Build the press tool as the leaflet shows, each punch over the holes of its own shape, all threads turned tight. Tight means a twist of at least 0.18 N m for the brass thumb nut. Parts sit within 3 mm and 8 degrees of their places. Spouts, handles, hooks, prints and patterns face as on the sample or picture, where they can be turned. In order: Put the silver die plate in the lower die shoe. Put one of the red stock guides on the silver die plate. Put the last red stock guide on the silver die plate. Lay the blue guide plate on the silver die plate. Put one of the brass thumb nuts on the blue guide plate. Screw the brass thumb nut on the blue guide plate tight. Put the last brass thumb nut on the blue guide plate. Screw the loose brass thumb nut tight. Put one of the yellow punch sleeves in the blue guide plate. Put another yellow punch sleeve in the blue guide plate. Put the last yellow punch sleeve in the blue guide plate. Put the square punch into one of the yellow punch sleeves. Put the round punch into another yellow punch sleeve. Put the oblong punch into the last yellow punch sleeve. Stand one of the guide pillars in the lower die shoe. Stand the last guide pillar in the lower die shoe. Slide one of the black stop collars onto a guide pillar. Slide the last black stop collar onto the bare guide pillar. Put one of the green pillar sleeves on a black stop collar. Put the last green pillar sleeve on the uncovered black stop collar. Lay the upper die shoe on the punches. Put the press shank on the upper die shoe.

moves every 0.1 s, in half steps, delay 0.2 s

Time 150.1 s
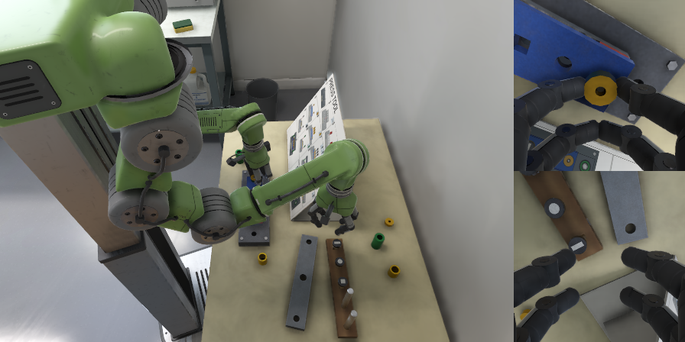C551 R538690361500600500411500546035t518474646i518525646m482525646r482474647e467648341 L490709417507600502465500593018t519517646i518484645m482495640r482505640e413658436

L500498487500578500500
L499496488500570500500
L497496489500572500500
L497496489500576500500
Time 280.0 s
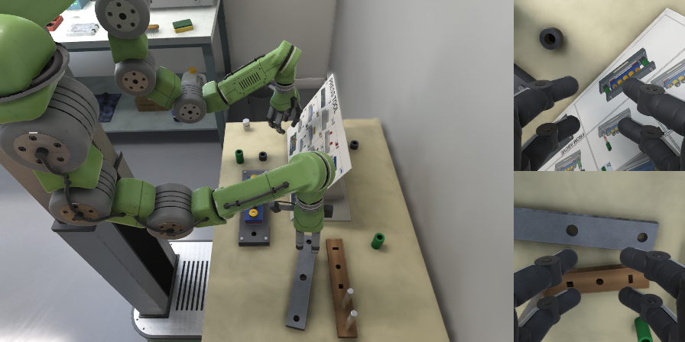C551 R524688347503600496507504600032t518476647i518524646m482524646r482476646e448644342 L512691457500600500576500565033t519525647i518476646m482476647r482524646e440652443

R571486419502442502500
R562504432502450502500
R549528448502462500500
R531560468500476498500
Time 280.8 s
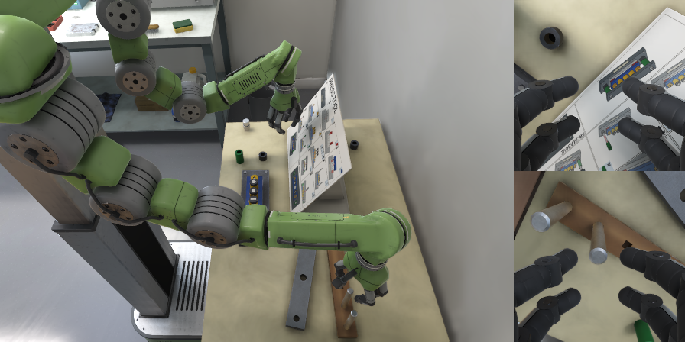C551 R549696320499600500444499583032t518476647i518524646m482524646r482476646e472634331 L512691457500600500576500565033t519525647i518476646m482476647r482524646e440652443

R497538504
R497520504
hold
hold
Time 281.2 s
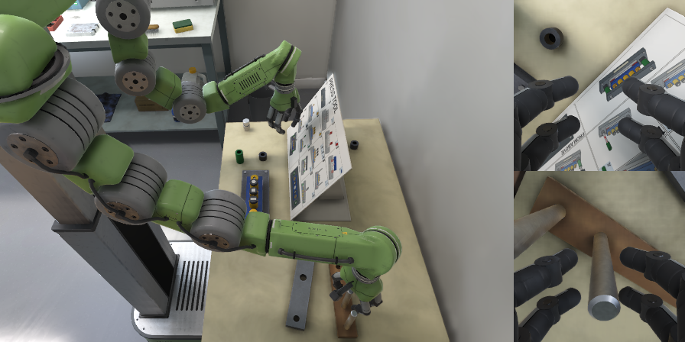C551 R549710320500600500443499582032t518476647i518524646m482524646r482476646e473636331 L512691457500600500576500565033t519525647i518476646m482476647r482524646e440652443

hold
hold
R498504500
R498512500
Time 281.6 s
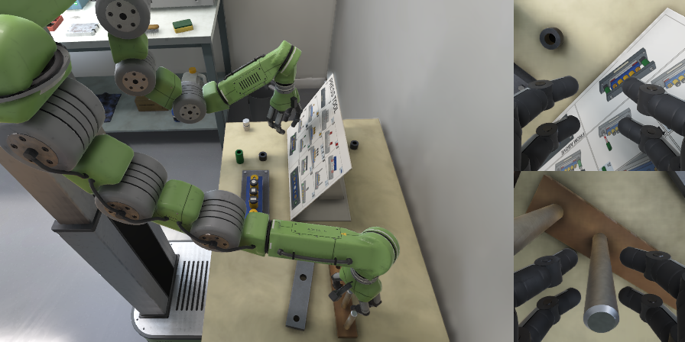C551 R549711320500600500444500583032t518476647i518524646m482524646r482476646e473637331 L512691457500600500576500565033t519525647i518476646m482476647r482524646e440652443

R498522500
R496528499
R496524501
R498516500
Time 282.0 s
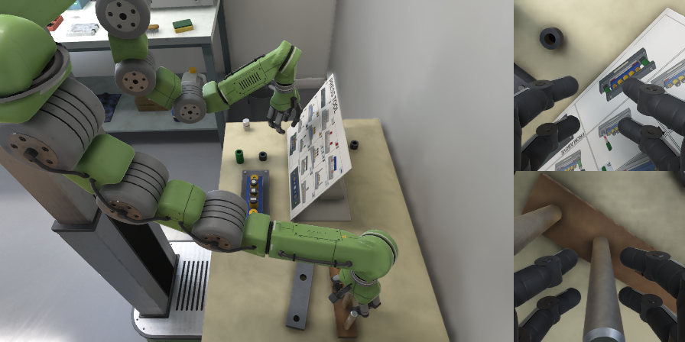C551 R549715320500600500444500583032t518476647i518524646m482524646r482476646e474637331 L512691457500600500576500565033t519525647i518476646m482476647r482524646e440652443

hold
hold
hold
hold
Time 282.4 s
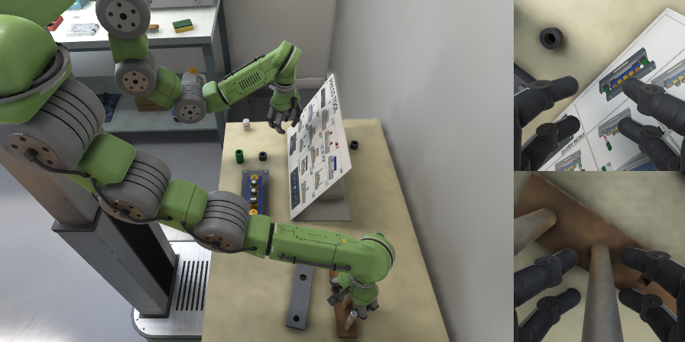C551 R549718320500600500444500583032t518476647i518524646m482524646r482476646e475637331 L512691457500600500576500565033t519525647i518476646m482476647r482524646e440652443

R496500501t500503500i500498500m500498500r500502500
Rt500509500i500492500m500492500r500508500
R496500501t500512500i500489500m500488500r500512500
Rt500505500i500489500m500489500r500511500
Rt500505500i500495500m500495500r500505500
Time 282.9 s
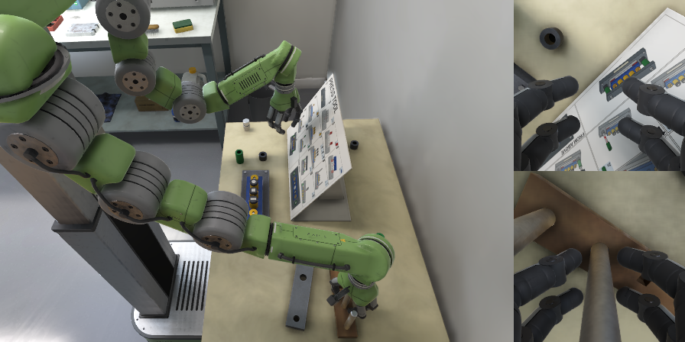C551 R549719320500600500444500583023t518481647i518520646m482520647r482480647e474637331 L512691457500600500576500565033t519525647i518476646m482476647r482524646e440652443

Rt500501500i500499500m500499500r500501500
Rt500511496i500488495m500488495r500512495
R498498502t500518491i500476488m500477488r500523488
R498492502t500521489i500472484m500474485r500526485
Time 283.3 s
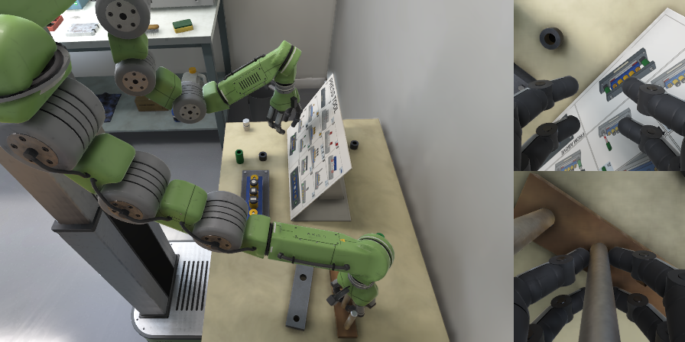C551 R549719320500600500444500583011t518487647i518514647m482511646r482489646e474637331 L512691457500600500576500565033t519525647i518476646m482476647r482524646e440652443

R498482500t500518491i500475487m500482490r500518490
R498464500m500483491r500517491
R496446501i500476489r500516492
R491432505500506500500m500484492
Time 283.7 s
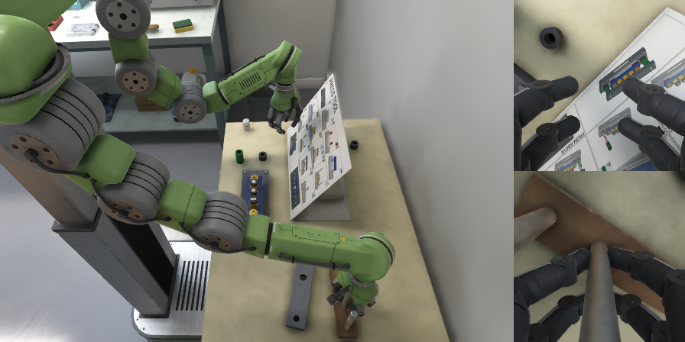C551 R549717320500600500444500583009t518488646i518513646m482505643r482495643e474637331 L512691457500600500576500565033t519525647i518476646m482476647r482524646e440652443

R485426510500512500500
R471436520500526502500t500517492i500477488r500516492
R453458534500542502500i500477489m500485492r500515492
R433484548500560502500t500516493i500478490r500514493
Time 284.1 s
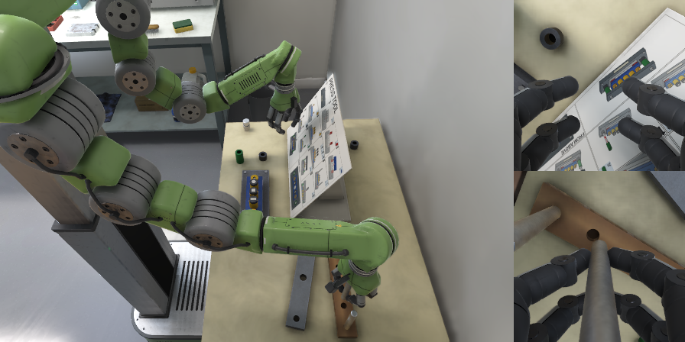C551 R545701323501600500453500588009t518488646i518513646m482505643r482494643e468638333 L512691457500600500576500565033t519525647i518476646m482476647r482524646e440652443

R420504558500572502500m500486493
R413514563500578502500i500479490
R411518565502580500500t500515493m500487494r500513494
R411520565502582500500t500514494i500480491m500488494r500512494
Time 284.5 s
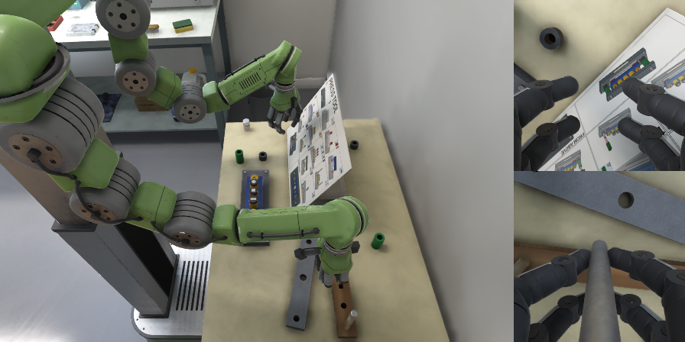C551 R532700332501600500493500600009t518488646i518513646m482505643r482494643e457644337 L512691457500600500576500565033t519525647i518476646m482476647r482524646e440652443

R413520563502582502500i500481492m500489495r500511495e423524514
R413520563502580502500t500513494i500482492e426518510
R411520563500580502500m500490495r500510495
R411520563502580502500t500512495i500483493r500510496
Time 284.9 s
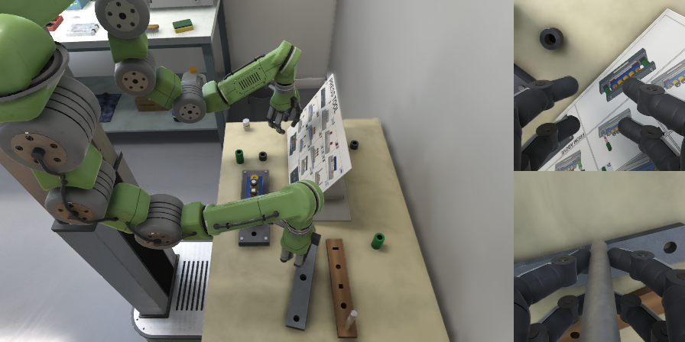C551 R513704346501600500552499586009t518488647i518513646m482505644r482494644e438651341 L512691457500600500576500565033t519525647i518476646m482476647r482524646e440652443

R415518561502578500500m500491496r500509496
R422516554502570500500i500484493
R436514544502558502500
R456512530502540502500t500511495i500485493m500492496r500508496
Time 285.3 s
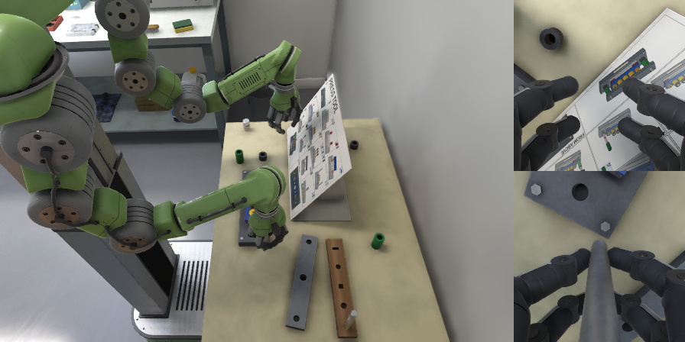C551 R495708360501600499590499543009t518488647i518513646m482505644r482494644e422655341 L512691457500600500576500565033t519525647i518476646m482476647r482524646e440652443

R473508519502526500500i500485494
R487504508m500493497r500507497
hold
R498498500
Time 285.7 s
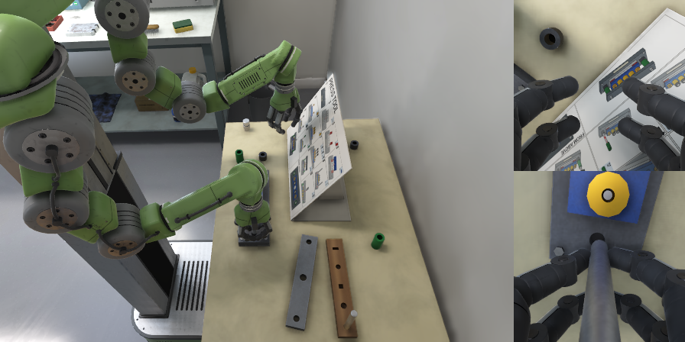C551 R486710366501600500599499516009t518488647i518513646m482506644r482494644e415657338 L512691457500600500576500565033t519525647i518476646m482476647r482524646e440652443

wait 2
R498502500
R498506500
R498510500t500510496i500486494
R498512500
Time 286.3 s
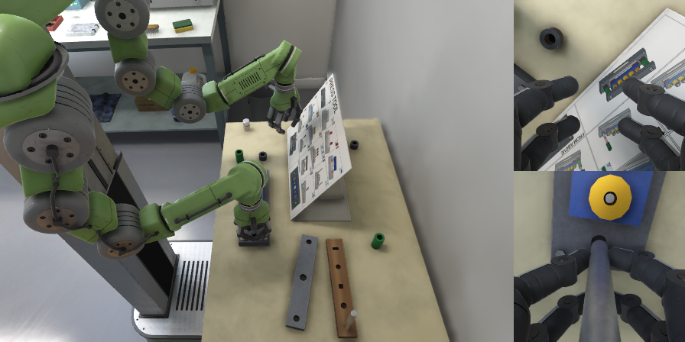C551 R486711366500600500599500517009t518488647i518513646m482506644r482494644e415657338 L512691457500600500576500565033t519525647i518476646m482476647r482524646e440652443

R498512500
R496512499
R498512500
R498510500
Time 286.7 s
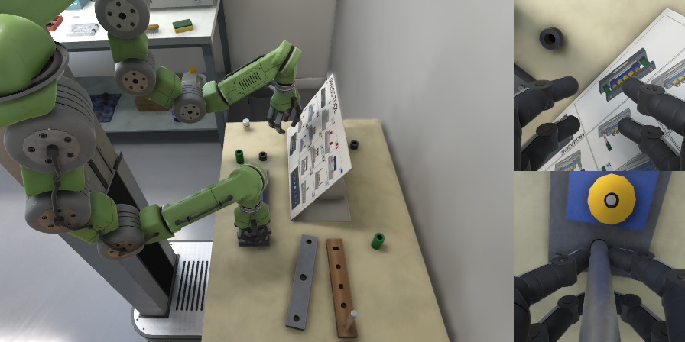C551 R486714366500600500599500517009t518488647i518513646m482506644r482494644e414658338 L512691457500600500576500565033t519525647i518476646m482476647r482524646e440652443

R498508500
R498506500
hold
hold
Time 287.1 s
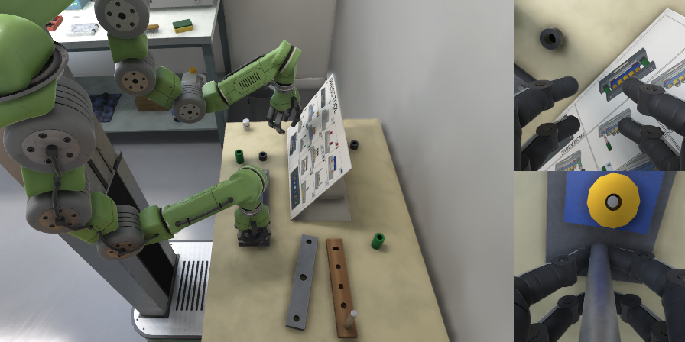C551 R486716366501600500599499517009t518488647i518513646m482506644r482494644e414658338 L512691457500600500576500565033t519525647i518476646m482476647r482524646e440652443

hold
R498504498498502500500t500505498i500493498m500497499r500503499
R499506496496502499500t500499500i500499500m500499500r500501500
R499504492490500499500i500501500m500501500r500499500
R500500488482500498500t500498500i500502500m500502500r500498500
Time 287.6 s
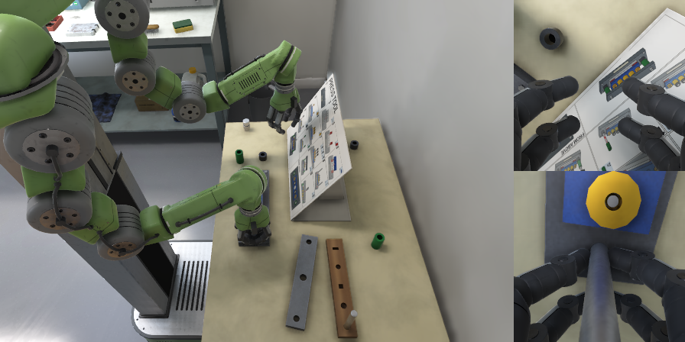C551 R486717366500600499599500516010t518487647i518514647m482506644r482494644e414658338 L512691457500600500576500565033t519525647i518476646m482476647r482524646e440652443

R500498486478500497500t500498500m500502500r500498500
R500496484476500497500t500497500i500503500m500505500r500496500
R500496484476500497500t500495500i500505500m500509501r500492501
R500496486478500495500i500504500m500509502r500491502
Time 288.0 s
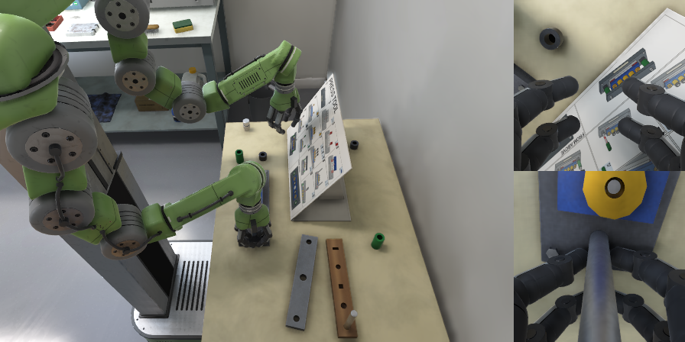C551 R487716363502599484599500516015t518484647i518516647m482509645r482491645e416658339 L512691457500600500576500565033t519525647i518476646m482476647r482524646e440652443

R500496486478500495500m500507502
R500496486478500497500m500504501r500495501
R502500488480500497500
R499506490486500498500m500502500
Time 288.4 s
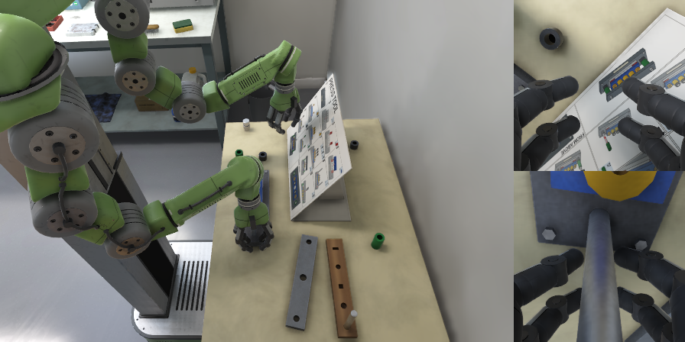C551 R487715359505595468599500516023t518480647i518519647m482518646r482482646e418657339 L512691457500600500576500565033t519525647i518476646m482476647r482524646e440652443

R497508494492500499500
R495512495
hold
hold
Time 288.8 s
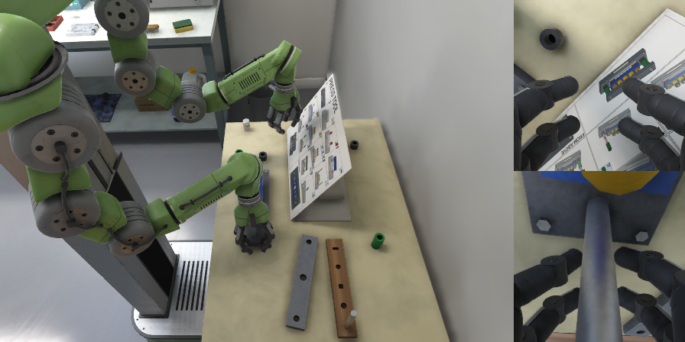C551 R487715358506593463599499516023t518480647i518520647m482519646r482481646e419657340 L512691457500600500576500565033t519525647i518476646m482476647r482524646e440651443

hold
R497500494t500499500i500501500m500501500r500498500
R499490494
R503486494
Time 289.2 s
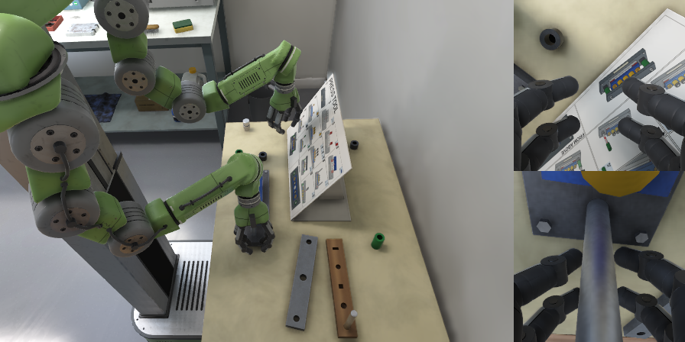C551 R487715358506593464599500516023t518480647i518520647m482520646r482481646e418657340 L512691457500600500576500565033t519525647i518476646m482476647r482524646e440652443

R507480493m500501500
R517472480502500500500
R533464464508500501500
R554458445512500502500
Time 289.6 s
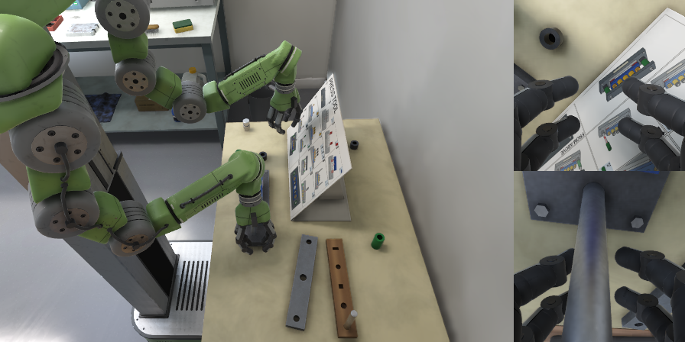C551 R489712357506593463599500516025t518479647i518520647m482521647r482479646e419657340 L512691457500600500576500565033t519525647i518476646m482476647r482524646e440652443

R568456428514500502500
R578456418514500502500
R582458416514500502500
R584456414514500502500
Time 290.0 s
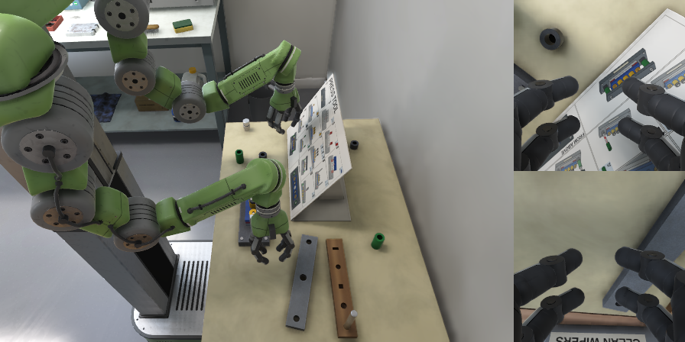C551 R501703344504596472599500516025t518479647i518520647m482521647r482479646e424655341 L512691457500600500576500565033t519525647i518476646m482476647r482524646e440652443

R582456414516500502500
R582456414516500500500
R582456414514500500500
R582456416514500502500
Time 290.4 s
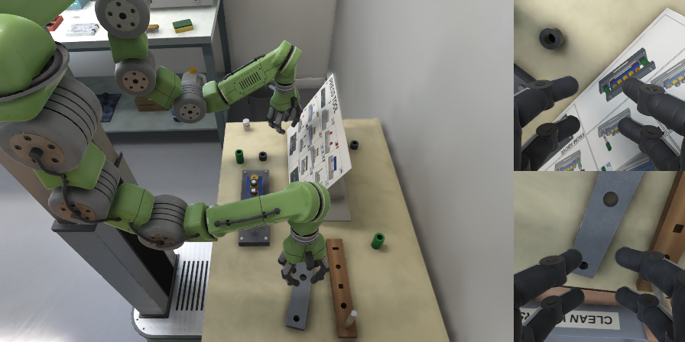C551 R520694326502599484599501516025t518479647i518520647m482521647r482479646e441651339 L512691457500600500576500565033t519525647i518476646m482476647r482524646e440652443

R579462420514500502500
R568480428514500500500
R554506441510500499500
R535546462506500499500
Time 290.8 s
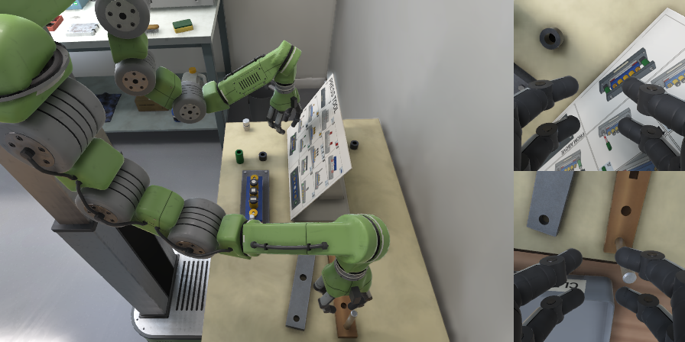C551 R538686308500600495599501516025t518479647i518520647m482521647r482479646e462641330 L512691457500600500576500565033t519525647i518476646m482476647r482524646e440652443

R519578480504500499500
R507594495
R502592502
R497570506
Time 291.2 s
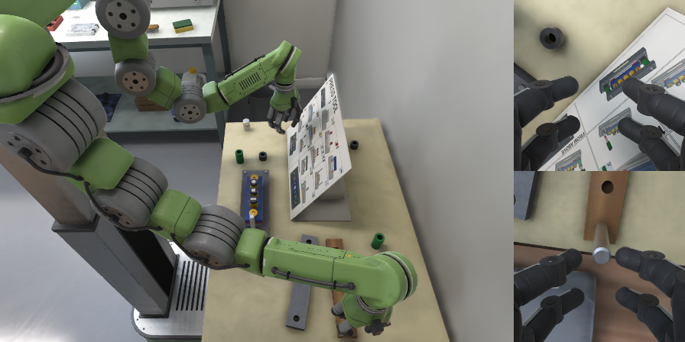C551 R545700300499600501599501516025t518479647i518520647m482521647r482479646e472637322 L512691457500600500576500565033t519525647i518476646m482476647r482524646e440652443

R497544506
R495522505
hold
hold
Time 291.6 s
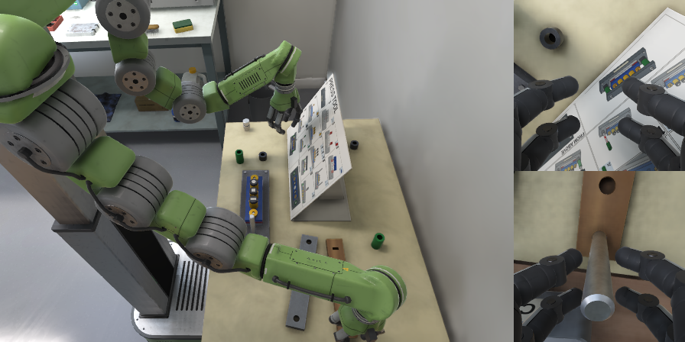C551 R545711300499600501599501516025t518479647i518520647m482521647r482479646e472638322 L512691457500600500576500565033t519525647i518476646m482476647r482524646e440652443

hold
R498500502
hold
R498502502e502512500
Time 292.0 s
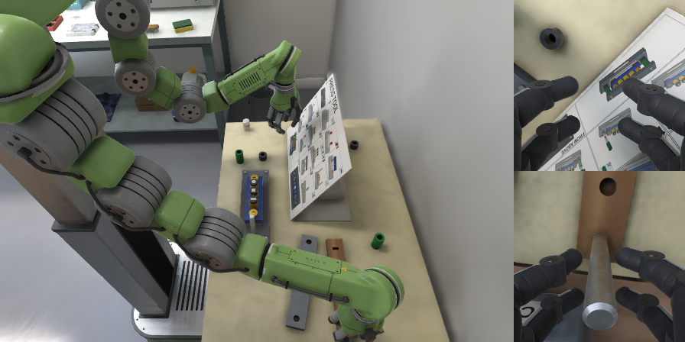C551 R545711300500600500599500516025t518479647i518520647m482521647r482479646e472639323 L512691457500600500576500565033t519525647i518476646m482476647r482524646e440652443

R498508502e502510500
R498516500
R500524500
R498528502
